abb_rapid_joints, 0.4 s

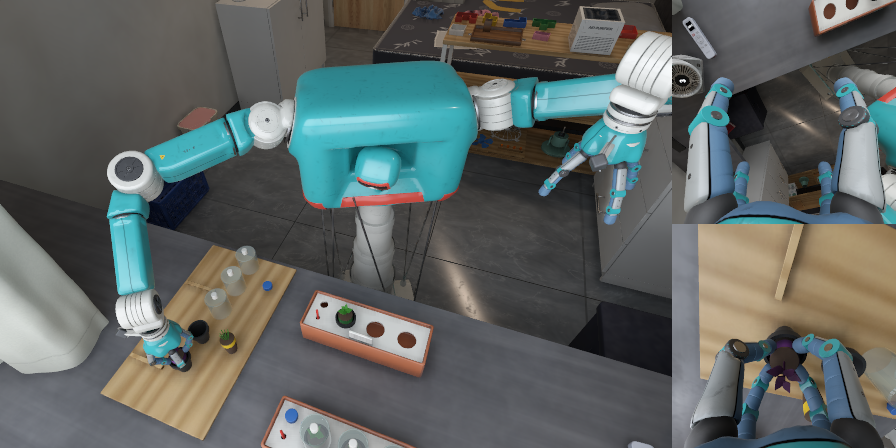R joints 49 80 -72 82 92 -63 -116, 429 -538 75, 0 0 -100, -62 79 0, 29, tips 0 -20 123, 22 0 123, 0 23 123, -22 0 123. L joints 101 75 -58 100 -62 115 -34, 389 302 501, 0 0 -100, 0 -100 0, 126, tips 0 73 123, 73 0 123, 0 -73 123, -73 0 123. Torso joints 479. Base. Camera 866 -138 967, -68 1 -73, 6 100 -4
T_ROB_R: MoveAbsJ [48.7,79.7,-72.0,82.0,91.9,-63.1,-115.8], vmax, fine, tool0;
T_ROB_R: g_MoveTo 29.5;
T_ROB_R: Set_thumb [0.0,-20.3,122.9];
T_ROB_R: Set_index [21.8,0.0,122.6];
T_ROB_R: Set_middle [0.0,22.6,122.6];
T_ROB_R: Set_ring [-22.5,0.0,123.1];
T_ROB_L: MoveAbsJ [101.3,75.0,-57.5,100.1,-62.0,115.3,-33.6], vmax, fine, tool0;
T_ROB_L: g_MoveTo 126.1;
T_ROB_L: Set_thumb [0.0,72.7,123.1];
T_ROB_L: Set_index [72.8,0.0,123.1];
T_ROB_L: Set_middle [0.0,-72.8,123.1];
T_ROB_L: Set_ring [-72.8,0.0,123.1];
Set_torso [478.8];
Set_base [0.0,0.0,0.0];

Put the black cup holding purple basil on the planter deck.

T_ROB_R: MoveAbsJ [48.4,79.4,-72.1,81.6,91.7,-62.7,-115.9], vmax, fine, tool0;
T_ROB_R: g_MoveTo 15.0;
T_ROB_R: Set_thumb [0.0,-18.4,122.5];
T_ROB_R: Set_index [19.7,0.0,122.7];
T_ROB_R: Set_middle [0.0,20.7,122.7];
T_ROB_R: Set_ring [-19.2,0.0,122.0];
Set_base [-0.1,0.0,0.0];
